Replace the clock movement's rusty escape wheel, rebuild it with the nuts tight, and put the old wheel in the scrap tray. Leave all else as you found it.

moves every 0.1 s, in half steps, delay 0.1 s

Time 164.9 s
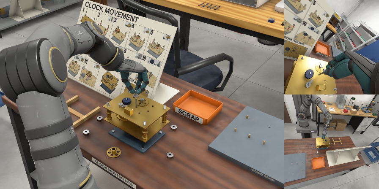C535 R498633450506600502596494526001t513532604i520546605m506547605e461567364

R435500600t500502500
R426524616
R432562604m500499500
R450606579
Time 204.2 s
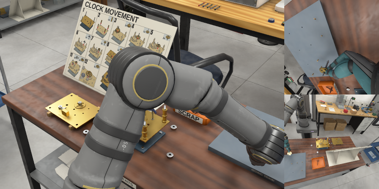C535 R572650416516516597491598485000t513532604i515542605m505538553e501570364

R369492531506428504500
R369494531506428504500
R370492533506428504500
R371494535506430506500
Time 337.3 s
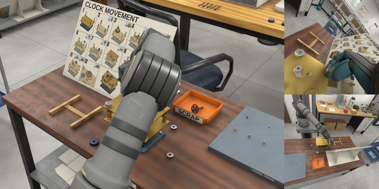C535 R492646469501600499450502587011t512527604i520550605m505551606e506579374

R503500497503628501500
R503498497503624501500t502511497
R501498497502624499500
R501498497502628499500
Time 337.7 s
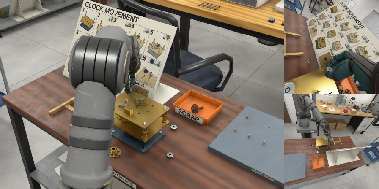C535 R492646469499600498523502597010t512529604i520551605m505552605e486569371

R504496499503632497500
R504496499503638495500
R504496499501640496500
R502496499501638496500
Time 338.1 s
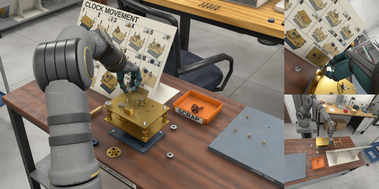C535 R493646469498600500584502554010t514528604i520551605m505550605e470573376

R502496499501630496500
R502498499499618498500
R501498497499582498500
R501498497500544500500t500509497i499496499m500496498
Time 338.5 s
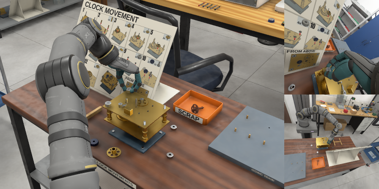C535 R493646469500600500597500477010t513527604i520550605m504549605e466593394

Rt500503499i500499499m500498499
R501498497500496500500t500499500i500501500m500501500
R501498497500460500500i500501500m500502500
R501498497500420500500t500499500i500502500m500502500
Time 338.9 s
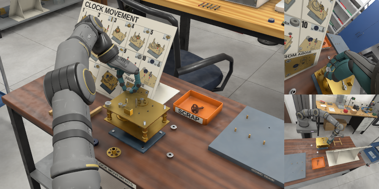C535 R493646469500600500596500472013t513525605i520551605m504550605e466596395

R501498497500390500500t500498500i500503500m500503500
R501500496498374501500t500497500i500504500m500504500
R499500496498368501500t500497500m500503500
R499500496501366502500t500499500m500503500
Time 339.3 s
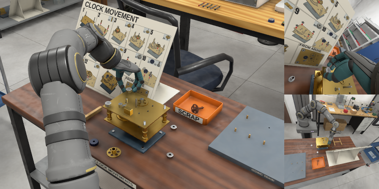C535 R493646469500600499594500533019t513522605i520554605m504554605e465580384

R497500499501366502500i500501500
R499500498501368502500m501501500
R502498499501372502500m501501500
R504500499503376501500t499500500
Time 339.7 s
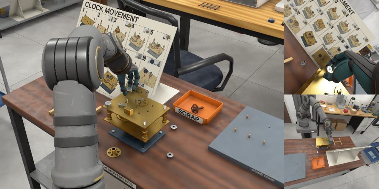C535 R492646469500600498544502590022t514522605i520557605m505556605e475570373

R504500499503376501500
R503498501503372501500
R503496503503368503500t498499500
R505496503504366505500m500500501
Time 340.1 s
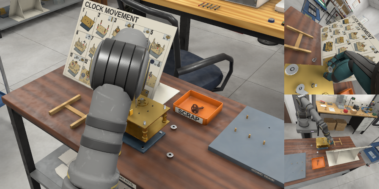C535 R492646468502600498473503596021t514523604i520556605m505556605e494571371

R505496503502364506500t498499500
R507496502502364506500
R506498500501388504500t500505500i500496500m500495500
R506500498501432502500m500494500
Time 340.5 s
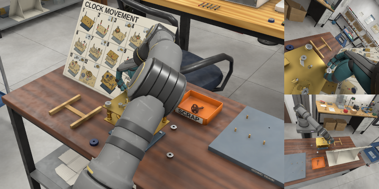C535 R492646469501600500413501549021t512522604i520556605m505556606e509586380

Ri500496500m500494499
R503498497498492501500t500499500i500496500m500494499
Rt500499500i500496500m500499499
Ri500496500
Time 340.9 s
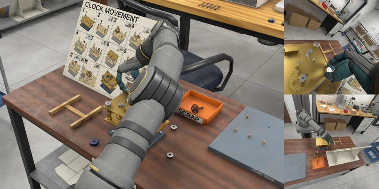C535 R493646469500600500405500530014t512525605i520551605m505552606e509594386

hold
Rt501506499i499498499m500496499
Rt501511497i498496498m500493498
Rt502514496i498494498m500491497
Ri499494498
hold
Rt501511496
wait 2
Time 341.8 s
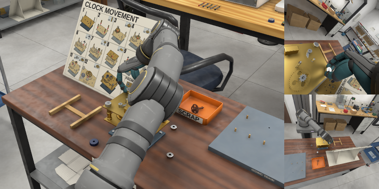C535 R493646469500600500405500530010t513527604i520549605m506551606e509595386

R501498497500540500500
R499498498500580500500
R501498497502612499500t500510497i499495498m499493497
R501500497502622499500t501511497
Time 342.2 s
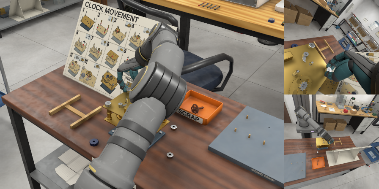C535 R493646469500600499416501554010t512527604i520549605m506551606e510589382

R501500497502624499500t502512496
R501500497502624499500m500492496
R503500497502624499500
R503498497503618501500
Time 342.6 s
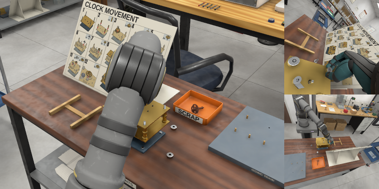C535 R492646469501600499481502598010t509528603i521548605m506552605e495571371

R504496499504586501500t506511497m499491497
hold
R508496498502518499500m498488495
hold
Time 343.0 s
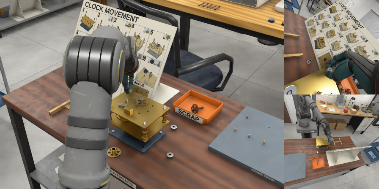C535 R492646469500600500518500598009t512529603i521547604m506554606e484568370

hold
hold
R508500498498540501500t502512496i498496498m500486494
R508500498498578501500t503518493i498493497m500484492
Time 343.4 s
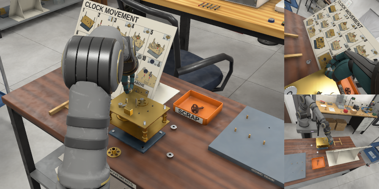C535 R492646469500600500519500598009t513529603i521547604m505553606e484568370

R508498498499610498500i497492497
R508498498501618497500m499483492
R507496496501590496500
R509496495501552496500t507518493m497482492
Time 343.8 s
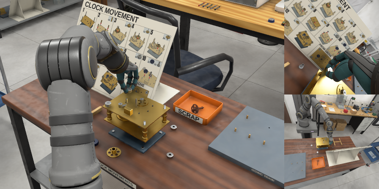C535 R492646469499600500570501571009t510529603i520547604m508554606e472571374

hold
R508498493
hold
Rt509519493i499493498m496482491
R506498494498520501500
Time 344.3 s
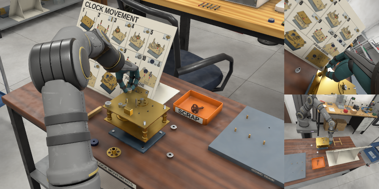C535 R492646470500600501579500561009t510528604i520547604m509554606e469573376

R506498494498558501500
R506498494498596501500t509520492m494481490
R506498494499618498500
R504498494499606498500
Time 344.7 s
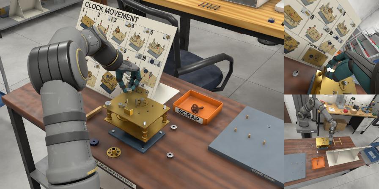C535 R492646470499600500592501539010t510528604i521547605m510553606e466577381

R503498491499570498500i498496498
R500498487t499516494i499497499m495480490
Rt495512495i498494497m496490496
Rm497490497
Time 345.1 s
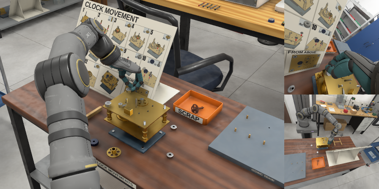C535 R494646470500600501600500493000t523540600i519544604m507547603e465588390

Ri498492497
R499498496500500500500m500490496
Rt493510496m500490495
Ri499490496m500490495
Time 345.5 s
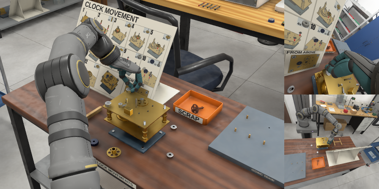C535 R494646470500600501600500491000t523540600i519545605m504546605e465588390

R497498497m499490495
R501498497500500500500t493511495m499489495
hold
hold
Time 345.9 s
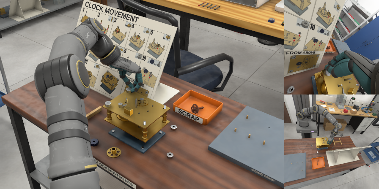C535 R494646470500600501600500491000t523540601i520545605m504545604e465588390

hold
hold
R501498497500500500500
hold
hold
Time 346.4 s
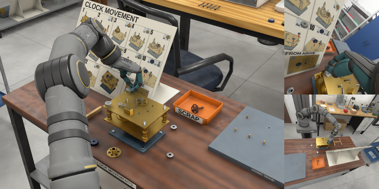C535 R495646470501600502600500491000t523540601i520545605m503543604e465588390

Ri497489495
Rt495511495i497488495
hold
R493500498t495508496i497490496m501496497
R486502496496498501500t494497500i498497498m501503500
R484502495496476501500t493485504i500506500m501512502
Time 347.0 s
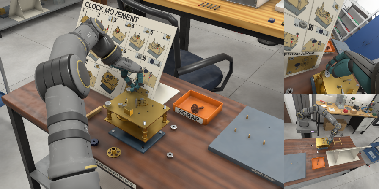C535 R495645469501600502600499490000t520542600i520547606m504541603e465588390

R484502497496436501500t492480504i501509499m501515502
R488502495498402501500t491477506i500507500m502514502
R487502494498382501500t491473506i500504500m501507501
R487506494498374501500t490470506m501502500
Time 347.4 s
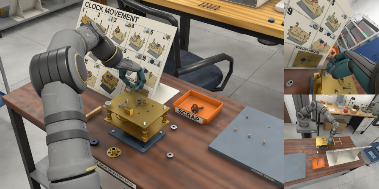C535 R494645470500600501597499526002t518541599i520556605m505556605e465581385

R487506492498372501500t490466506
R494512494498374501500t492469503
R499506498500376500500t498490501
R502496499502396499500t503510500i500495500m500495500
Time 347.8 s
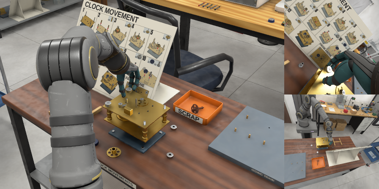C535 R492646469499600499554501584035t508509605i520556605m506557605e473570374

R502494499502432499500t504511500
R500496500502468499500t503511499i500499499
Rt502508499i500501499m500495500
Rt501506500m499500500
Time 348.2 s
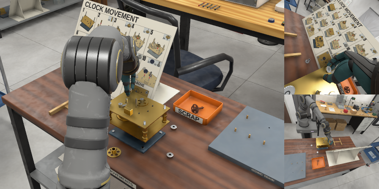C535 R493646469500600500519500598020t512521604i520555605m506553605e483568370

hold
Rt500504500m500501499
Rt500505500
Rt500505500i500501500
Rt500504500
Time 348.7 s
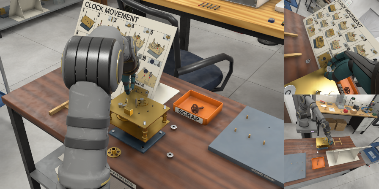C535 R493646469500600500519500598016t513526604i520556605m505554605e483568370

Rt501503499i499499500m500498500
Rt501507497i499496499m500496498
Rt501509497i499495499m500495498
Rt501509497
Rt501512496i500496499m499494498
Rt502514495i499495499m499493497
Rt502514495
Rt502514495i499495499
hold
R502498499500516500500
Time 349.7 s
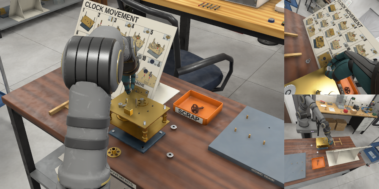C535 R493646469500600500519500598011t512529604i519554605m505552604e483568370

R502500499498554501500
R500498500500590500500
R503498501500614500500t503515494i499494498m500493497
R503496501503608497500t505517494i499493498m500490497
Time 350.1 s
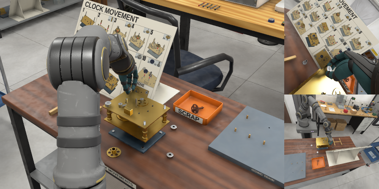C535 R492646469499600499556502582011t510530604i520553605m505553605e474570373

R503496501503572497500t506519493i499492498m500489496
R504496501501536497500t506520492i499492497
Rt507520492
Rm499489495
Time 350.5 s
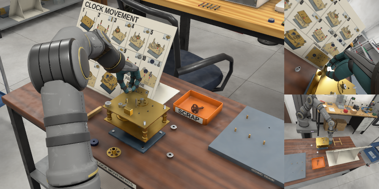C535 R492646469500600500579500561009t509530604i521552604m506553605e468573376

hold
Rt507517493i498495498m499491495
Rt503507498i499498500m500496499
Rt500499500i500501500m501501500
Rt500499500i500501500m501502500
Rt500499500i500501500m500503500
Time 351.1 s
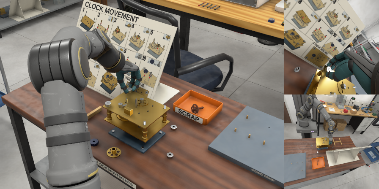C535 R492646469500600500580500560012t509528604i521553605m505553605e468573377

Rt500499500i500502500
Rt501496500i500505500m500505500
R501484497t503493500i500506500m500503500
R503464497500498500500i500504500
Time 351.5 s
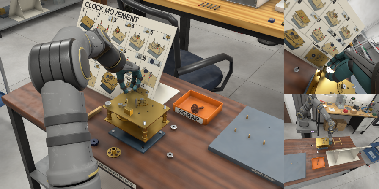C535 R493646469500600500580500560019t509525604i521556605m505557605e468573377

R518450492500488500500t503497500i499500500
R541450483500474500500
R576456469500452500500
R606462456499430503500i500500501
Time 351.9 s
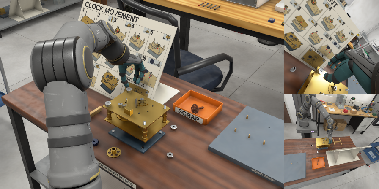C535 R496638467500600500574500567024t512521604i520558605m505558605e471570373

R624466448500418500500
R626470447500416500500
R619478452502416499500
R593524462502408499500
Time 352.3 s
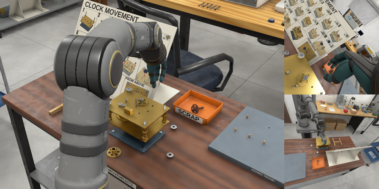C535 R516633459500600499536501593025t512521604i520558606m505558605e483565363

R564578476503400501500
R536628488503394501500
R518650496503396503500
R508640498503410503500
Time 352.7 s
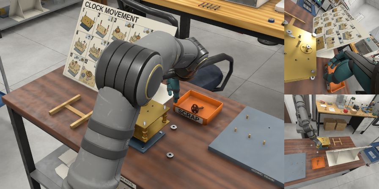C535 R526646455501600499480501598025t512521604i520558606m505558605e498569365

R503612497503430501500
R501570497503456501500
R499534498500478500500
hold
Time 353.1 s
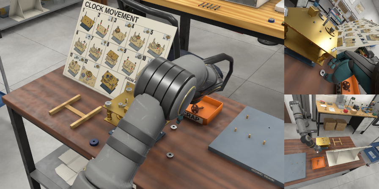C535 R527664455500600500444500583025t512521604i520558606m505558605e512581372

hold
hold
hold
R504514501
R506530500
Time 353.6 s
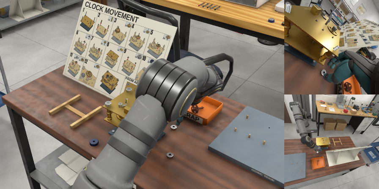C535 R527665455500600500443500582025t512521604i520558606m505558605e513582372

R506540500
R504538499
R502526499
hold
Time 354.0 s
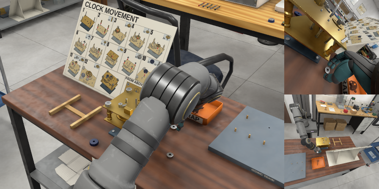C535 R528671455500600500443500582025t512521604i520558606m505558605e515585374

hold
hold
Rt500502501i500496500m500498501
Rt500504501i500494500m500496501
Rt500504500i500494500m500495500
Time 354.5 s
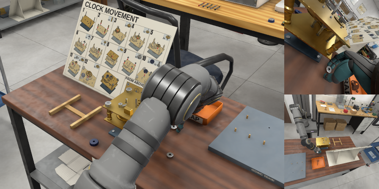C535 R528672455500600500443500582023t512521605i520556606m505557606e516586374

Rt500506500i500494500m500494500
Rt500506500i500494500m500494500
Rt501500500i500497500m500494500
Rt500500499i500499499
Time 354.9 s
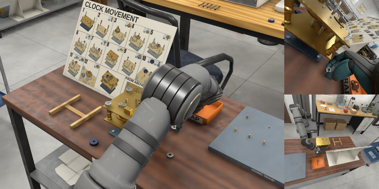C535 R528672455500600500443500582013t512525605i521551606m505550606e515586374

Rt501508498i499495498m500497498
Rt501515496i499493498m500497498
hold
Rt501512497m500496498
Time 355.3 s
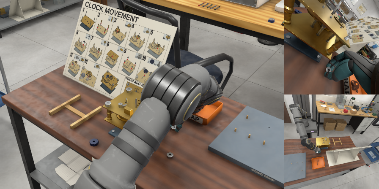C535 R528672455500600500443500582011t513526605i521550606m505549606e515586374

hold
Rm500495497
R500488500t501512496
R500470500
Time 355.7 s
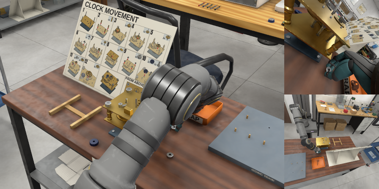C535 R528672455500600500443500582010t512527605i521550606m506549605e515586374

R500446500500488500500t501513496i498493497
R499426498500466500500
R500404500500440500500i498492497m499494497
R500386500500416500500t502514496
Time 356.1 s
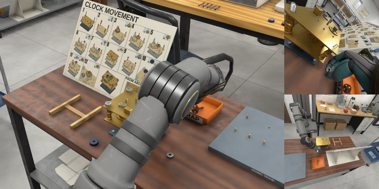C535 R527661455500600500431500572010t512527604i521549605m505550605e514584374

R499380496498404501500t502515495m499493497
R495388491498400501500
R485408480498402501500
R465442463498404501500
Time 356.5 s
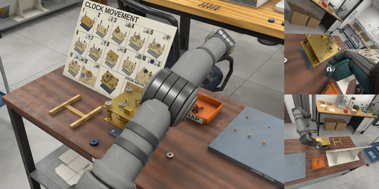C535 R527643454500600500405500530009t512528604i521549605m504550605e515591379

R452476454498412501500
R458508461498434501500
R476524476498458501500
R491524490
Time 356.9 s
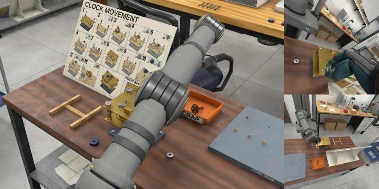C535 R520640448500600500401501484009t512528604i521549605m504550605e512595385

hold
R499504498
hold
hold
Rt502514496i497491497
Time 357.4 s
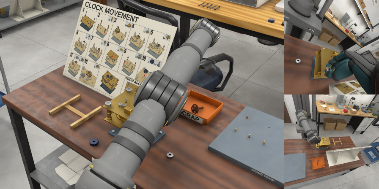C535 R519642448500600500402500479009t512528604i521549606m504550605e512596385

R500500500
R500502500
R500504500
R500506500
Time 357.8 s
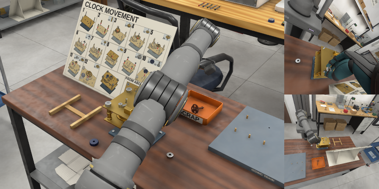C535 R519642448500600500402500479009t512528605i520549606m504550605e512596385

R500508500
R500510500
R502510499
R502498499
